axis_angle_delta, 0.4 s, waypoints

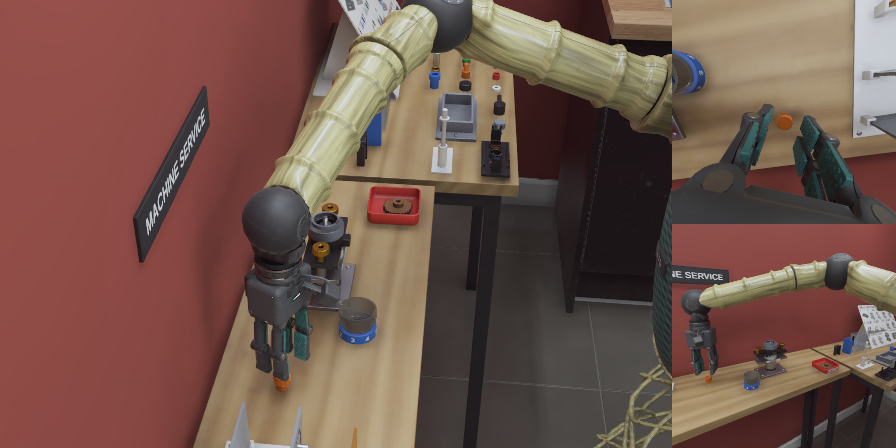R 758 213 68, 0 -1 -100, 48 88 -1, 38. Camera 586 1256 1002, 8 -83 -56, -100 -9 -1

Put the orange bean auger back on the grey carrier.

position: 0.2 0.0 -3.9
